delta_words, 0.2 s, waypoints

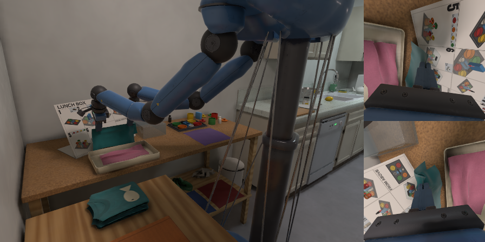R -292 369 1148, -24 91 35, 50 42 -75, 2. L -436 372 1052, -23 91 35, -50 -42 75, 2. Base. Camera 516, 1 29 96, 100 -2 0

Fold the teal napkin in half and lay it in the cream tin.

R right 2 down 3 near 3 tipaway 0 close 2 L right 2 down 3 near 2 tipaway 0 close 2 B500500500
